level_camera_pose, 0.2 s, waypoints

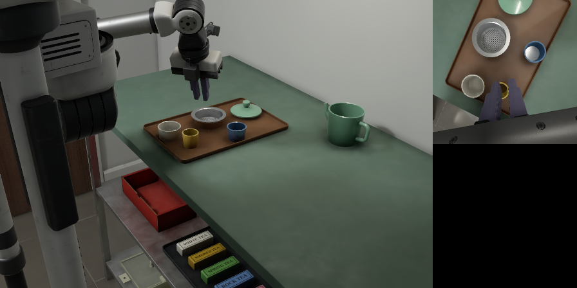R -32 487 1091, 10 95 30, 95 -1 -30, 12. Base. Camera 628, 0 50 87, 100 -1 0
R492622523510595530595499470012 B500500500

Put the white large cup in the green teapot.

R482624528509595531597500475012
